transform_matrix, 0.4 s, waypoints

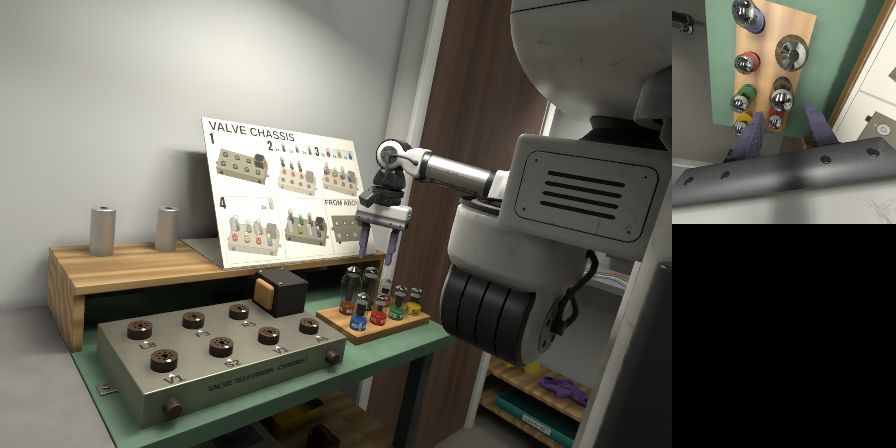R 586 -332 139, 0 0 -100, 97 26 0, 50. Base. Camera 142 474 385, 56 -80 -20, -79 -59 16
matrix: -0.260 0.966 0.002 0.586 0.966 0.260 0.001 -0.332 0.001 0.002 -1.000 0.139; gripper: 0.050
base: 0.000 0.000 0.000

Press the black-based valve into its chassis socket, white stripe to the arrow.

matrix: -0.261 0.965 0.004 0.584 0.965 0.261 -0.001 -0.328 -0.002 0.003 -1.000 0.131
